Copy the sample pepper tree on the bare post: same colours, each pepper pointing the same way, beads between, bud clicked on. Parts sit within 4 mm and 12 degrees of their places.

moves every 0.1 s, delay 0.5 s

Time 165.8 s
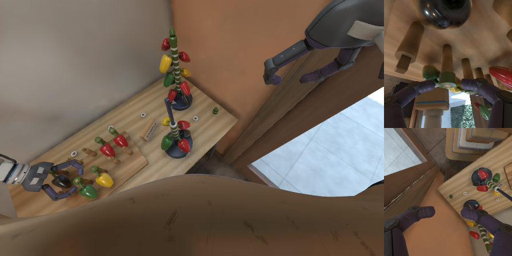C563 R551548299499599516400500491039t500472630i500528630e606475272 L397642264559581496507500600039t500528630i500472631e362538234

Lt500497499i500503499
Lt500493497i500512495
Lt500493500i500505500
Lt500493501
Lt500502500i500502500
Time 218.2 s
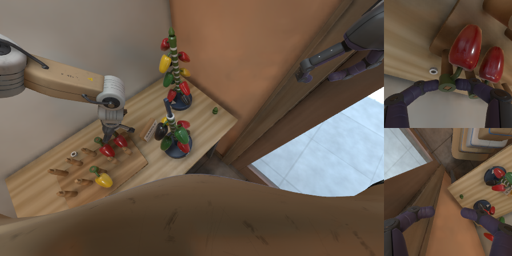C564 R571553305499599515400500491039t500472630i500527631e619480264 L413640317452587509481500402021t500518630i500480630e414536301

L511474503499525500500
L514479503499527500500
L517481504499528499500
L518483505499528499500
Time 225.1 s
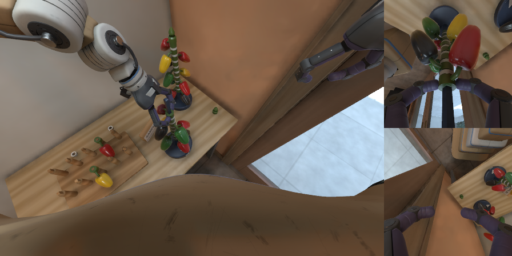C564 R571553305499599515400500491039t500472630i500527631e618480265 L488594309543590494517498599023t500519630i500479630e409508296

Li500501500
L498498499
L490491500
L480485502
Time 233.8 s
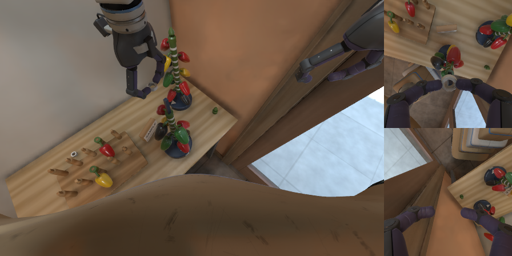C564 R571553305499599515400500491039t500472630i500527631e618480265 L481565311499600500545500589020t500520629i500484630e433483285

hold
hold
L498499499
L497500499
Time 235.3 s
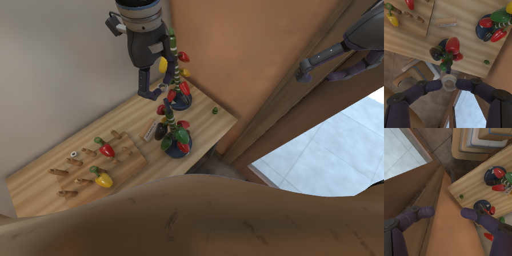C564 R571553305498599515400500491039t500472630i500527631e618480265 L487564309500600500545500589020t500520629i500484630e437483285

L499505498
L499504498
L498505499501500500500
L498505499
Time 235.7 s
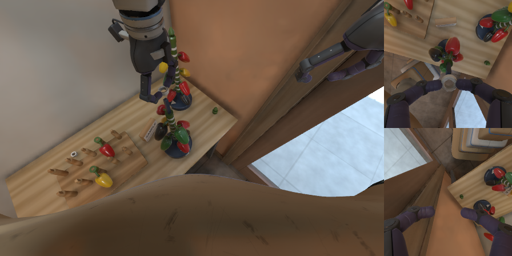C564 R571553305498599515400500491039t500472630i500527631e618480265 L487567309500600501545499589020t500520629i500484630e436484286

L499505498
L499504498
L499504498501500500500
L499505499
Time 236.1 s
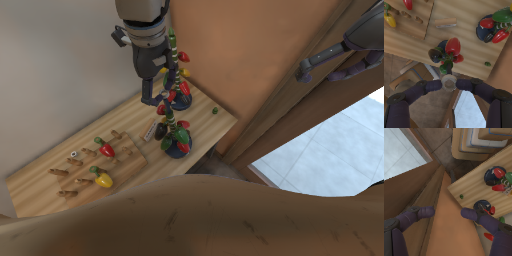C564 R571553305498599515400500491039t500472630i500527631e618480265 L487569308499600502545499589020t500520629i500484630e437485287

L499505499
L499504499
L499502498
hold
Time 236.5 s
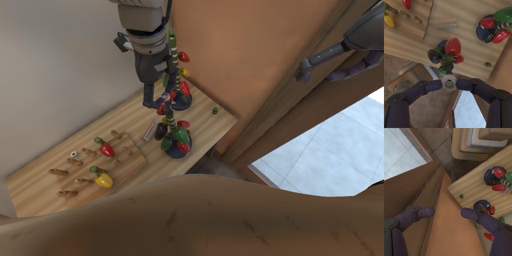C564 R571553305499599515400500491039t500472630i500527631e618480265 L487572308499600502545499589020t500520629i500484630e437486288

hold
L498508499
L498518499
L499524499
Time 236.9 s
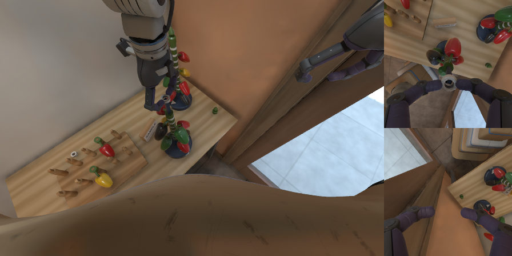C564 R571553305498599515400500491039t500472630i500527631e618480265 L487574308498600503545498589020t500520629i500484630e437488289

L499526498
L499522498
L499515499
L499509498
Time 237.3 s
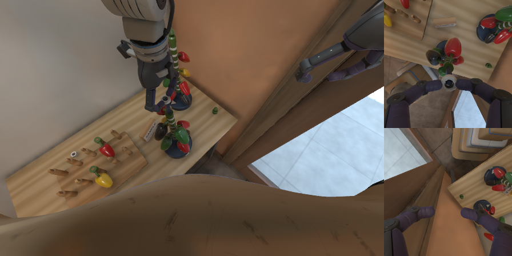C564 R571553305499599515400500491039t500472630i500527631e618480265 L486577309498600503545498589020t500520630i500484630e437490291

L499505498
L499502499
hold
hold
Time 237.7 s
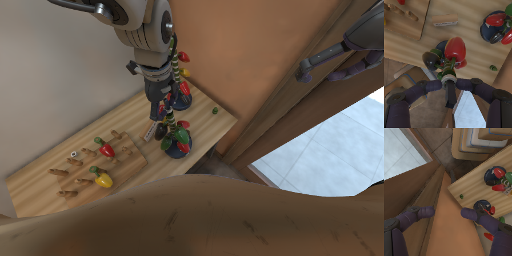C564 R571553305498599515400500491039t500472630i500527631e618480265 L486587308498600503545498589020t500520630i500484630e438495294

Lt500491496i500513494
Lt500497499i500505498
Lt500501500i500499500
Lt500504500i500497500
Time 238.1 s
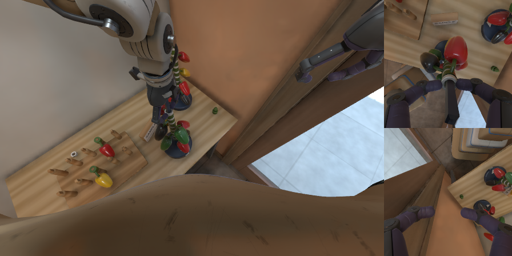C564 R571553305499599515400500491039t500472630i500527631e618480265 L486590308498600503545498589020t500520630i500484630e439497295

Lt500505500i500495500
Lt500509500i500489500
Lt500505500i500491500
Lt500502500i500495500
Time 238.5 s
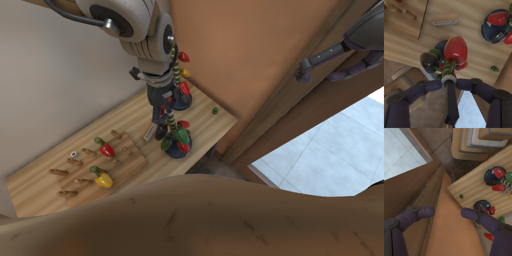C564 R571553305498599515400500491039t500472630i500527631e618480265 L486590308499600503545498589020t500520630i500484630e439497295

hold
hold
L497498499
L491491502
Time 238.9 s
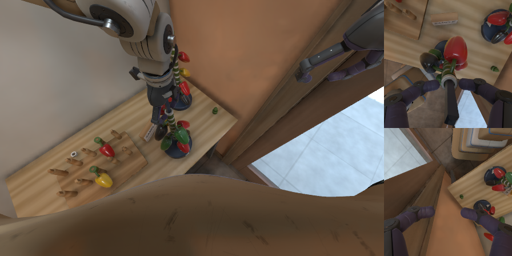C564 R571553305499599515400500491039t500472630i500527631e618480265 L486590308499600503545498589035t500528630i500476630e439497295

L481484505e484489494
L468484503498497498500e466490494
L457489497497495495500e449496493
L452504486497493493500e439507493
L452518477496493492500e437518492
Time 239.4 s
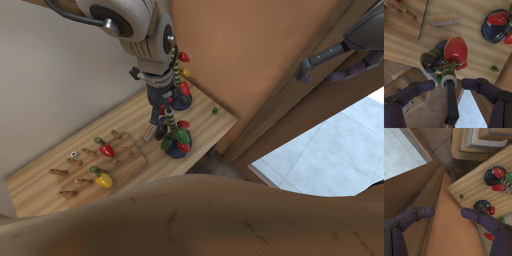C564 R571553305498599515400500491039t500472630i500527631e618480265 L486589309498600503545498589039t500528630i500473630e437496295

L455527472496493492500e438525489
L456532471496493492500e440531484
L458534472496493491500e442535477
L457534473497493491500
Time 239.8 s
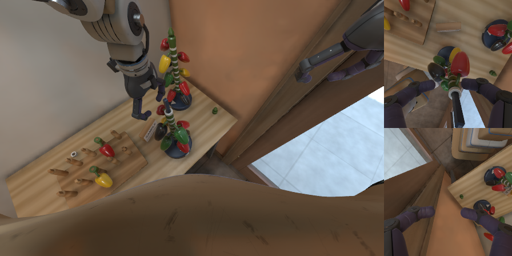C564 R570553305498599515400500491039t500472630i500527631e618480265 L471585309504600501540498591039t500528630i500473630e416494291

L456534474497493492500
L456533476497493491500
L453531478498493491500e455542437
L450529478499494492500e465539432
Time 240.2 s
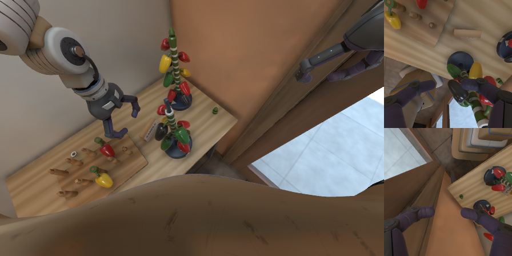C564 R571553305498599515400500491039t500472630i500527631e619481265 L455595299515599497531498595039t500528630i500473630e397503287

L450526478499494492500e477530435
L451524480499494492500e488520444
L454523482499495493500e494513457
L464521485499496494500
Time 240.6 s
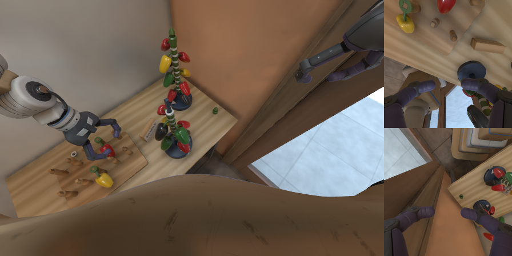C564 R571553305498599515400500491039t500472630i500527631e619481265 L437610289529596494521500598039t500528630i500473630e373520270

L478519489499497496500
L491515494
L498509497
hold
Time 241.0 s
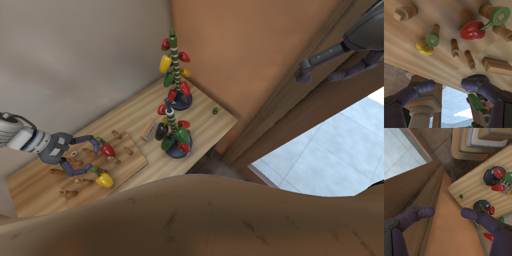C563 R571553305499599515400500491039t500472630i500527631e619481265 L416623280542591495512500599039t500528630i500473630e362534241

hold
L501498499
hold
hold
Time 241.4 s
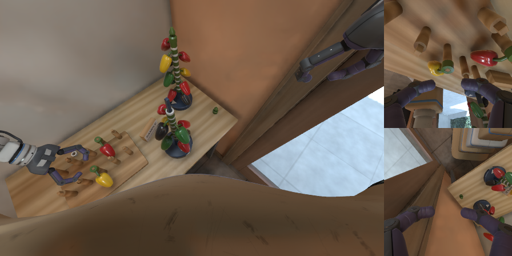C563 R571553305499599515400500491039t500472630i500527631e619480265 L405631276549587496508500600039t500528630i500473630e362536236

L502498500
L503498500
L503498500
hold
hold
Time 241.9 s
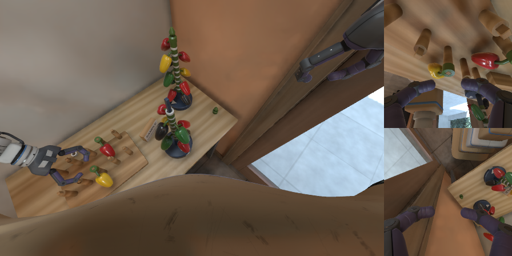C563 R571553305499599515400500491039t500472630i500527631e619480265 L405632275548588496507500600039t500528630i500473630e362536236

L507508498501499499500
L512518497
L510519497
L506515499
